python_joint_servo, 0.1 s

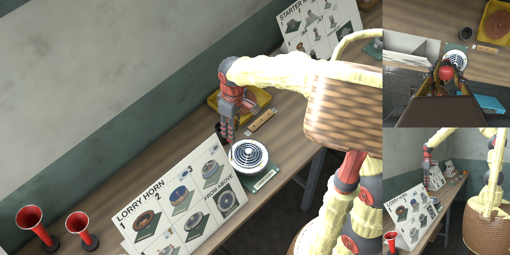R joints -18 5 25 100 2 50 -20, 522 163 253, -1 2 -100, 59 -81 -2, 30. Torso joints 260. Base. Camera -312 505 1552, 56 -14 -82, -34 -94 -7
arm.servo_j([-0.307, 0.091, 0.438, 1.741, 0.028, 0.868, -0.345])
arm.gripper.move(0.030)
torso.move(0.260)
base.move(0.000, 0.000, 0.000)

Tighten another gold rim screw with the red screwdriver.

arm.servo_j([-0.306, 0.092, 0.437, 1.740, 0.031, 0.869, -0.352])
arm.gripper.move(0.000)
